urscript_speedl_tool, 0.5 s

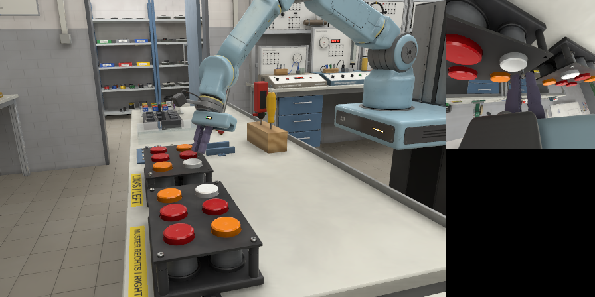R -66 220 767, -28 87 -41, 83 1 -55, 8. Base. Camera 335, -1 28 96, 100 3 0

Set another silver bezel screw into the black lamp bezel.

speedl(in_tool([-0.014, 0.064, 0.031, -0.02, -0.01, -0.04]), a=5)
rq_move(235)
set_base([0.000, 0.000, 0.000])
